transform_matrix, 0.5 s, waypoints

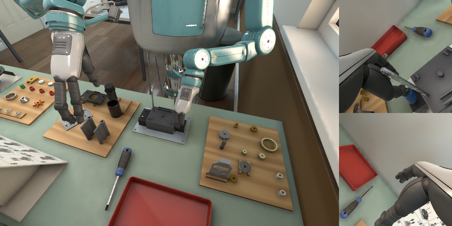R 530 -200 305, 0 0 -100, 100 0 0, 96, tips 15 -12 123, 21 106 124, 4 106 125. L 406 21 90, 1 -2 -100, -97 23 -2, 10, tips 16 -31 123, 15 -69 126, 7 -43 74. Base. Camera 801 0 567, -67 -3 -74, -5 100 1
right matrix: 0.000 1.000 0.000 0.530 1.000 0.000 0.000 -0.200 0.000 0.000 -1.000 0.305; gripper: 0.096; thumb: 0.015 -0.012 0.123; index: 0.021 0.106 0.124; middle: 0.004 0.106 0.125
left matrix: -0.231 -0.973 0.014 0.406 -0.973 0.231 -0.016 0.021 0.012 -0.017 -1.000 0.090; gripper: 0.010; thumb: 0.016 -0.031 0.123; index: 0.015 -0.069 0.126; middle: 0.007 -0.043 0.074
base: 0.000 0.000 0.000

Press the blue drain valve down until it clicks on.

right matrix: 0.000 1.000 0.000 0.531 1.000 0.000 -0.001 -0.199 -0.001 0.000 -1.000 0.305
left matrix: -0.225 -0.974 0.001 0.402 -0.974 0.225 -0.003 0.025 0.003 -0.002 -1.000 0.089; gripper: 0.030; thumb: 0.014 -0.016 0.126; middle: 0.007 -0.043 0.075
base: -0.001 0.000 0.000
